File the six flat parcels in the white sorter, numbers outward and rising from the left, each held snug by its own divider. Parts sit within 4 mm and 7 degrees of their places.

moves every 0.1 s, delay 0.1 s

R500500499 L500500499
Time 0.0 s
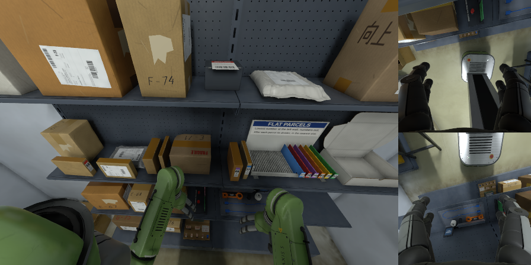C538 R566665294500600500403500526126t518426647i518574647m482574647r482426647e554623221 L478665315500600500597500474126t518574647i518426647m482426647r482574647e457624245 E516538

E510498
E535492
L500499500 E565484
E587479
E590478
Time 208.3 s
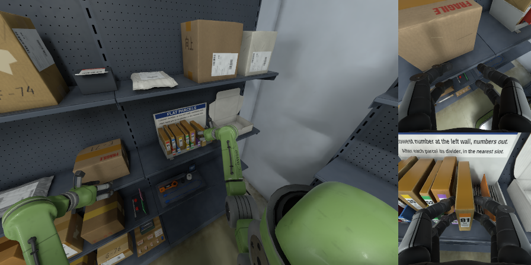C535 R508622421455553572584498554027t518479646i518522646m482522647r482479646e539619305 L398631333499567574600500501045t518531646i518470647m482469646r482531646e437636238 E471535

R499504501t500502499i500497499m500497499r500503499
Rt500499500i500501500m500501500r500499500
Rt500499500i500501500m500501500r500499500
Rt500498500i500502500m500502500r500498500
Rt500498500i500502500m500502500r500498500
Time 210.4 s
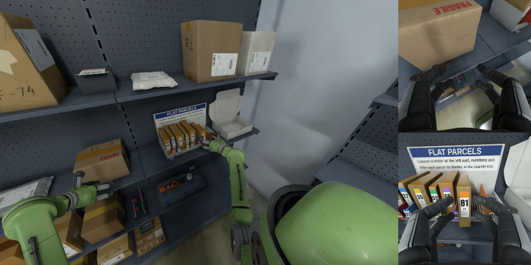C535 R514624412447515583584500554040t518472647i518528646m482528647r482472647e542635285 L398631334499567574600500501045t518531646i518470647m482469646r482531646e436636238 E471535

R514501505509503505500
R513500507508503504500
R507501509505503503500
R500500511
R493500514501500501500
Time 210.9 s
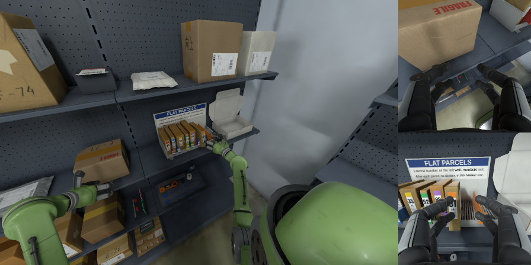C535 R519625417450501587587500550040t518472647i518528646m482528647r482472647e543638287 L398631334499567574600500501045t518531646i518470647m482469646r482531646e436636238 E471535

R489499518
R486499517
R486499513
R488499510
R490499508
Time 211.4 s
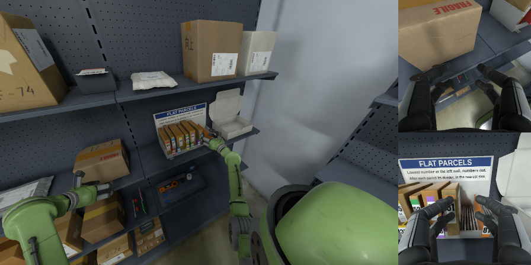C535 R513625425450500587587500550040t518472647i518528646m482528647r482472647e542636295 L398631334499567574600500501045t518531646i518470647m482469646r482531646e436636238 E471535

R494502505
R497505502
hold
hold
hold
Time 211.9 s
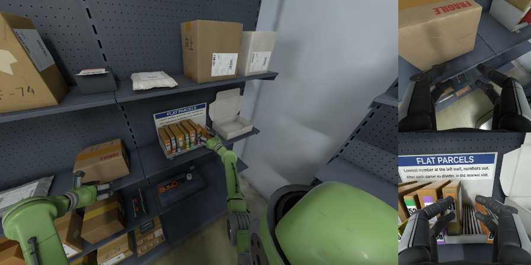C535 R511626428450500587587500550040t518472647i518528646m482528647r482472647e541636297 L398631334499567574600500501045t518531646i518470647m482469646r482531646e436636238 E471535

hold
R504496491
R508492485500500499500t500503500i500497500m500496500r500503500
R508491486498500498500t500508500i500492500m500491500r500508500
R506491491495500497500t500512500i500488500m500487500r500512500
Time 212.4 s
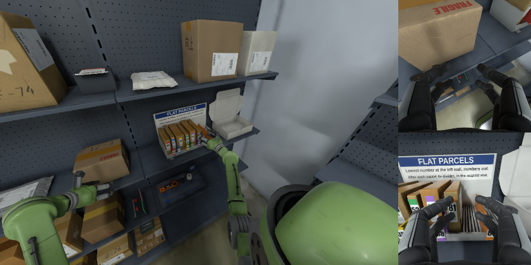C535 R513625424450501587587500550037t518474647i518527646m482527647r482473647e542636293 L398631333499567574600500501045t518531646i518470647m482469646r482531646e437636238 E471535

R504491496492500496500t500511500i500488500m500488500r500512500
R504491499490500494500t500503499i500496499m500495498r500505499
R505492500487500492500t500506498i500491497m500490496r500510497
R506493501485501491500t501500500i500499500m500499500r500501500
R507494501484501491500t500503499i500496499m500496499r500504499
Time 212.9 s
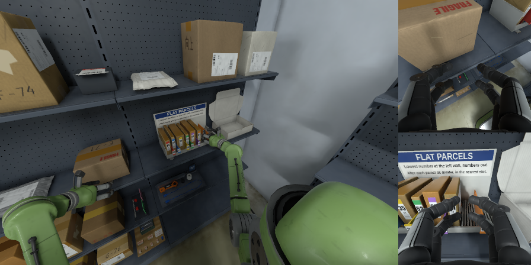C535 R515621423452522585587499550010t518487645i518513645m482512645r482488645e542628297 L398631334499567574600500501045t518531646i518470647m482469646r482531646e436636238 E471535

R508496501483500491500t500505499i500493498m500493498r500506498
R508498501484500491500t500500501i500500501m500501501r500499501
R507499501484500491500t500499501i500500501m500500501r500500501
R506499502484500491500i500504502m500505502r500496502
R506500502484500491500t500499501
